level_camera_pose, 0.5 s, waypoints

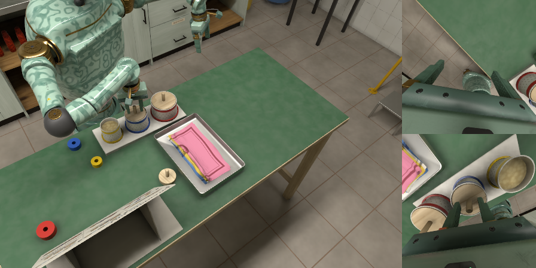R -220 951 837, -1 100 0, -96 -1 -28, 40. L 53 889 1203, 17 98 -6, -34 0 -94, 110. Base. Camera 1905, 4 80 60, 100 -5 0
R445738459499600500404499472040 L513722551517598494466500406110 B500500500

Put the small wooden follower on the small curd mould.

R449731451499600500404499472040
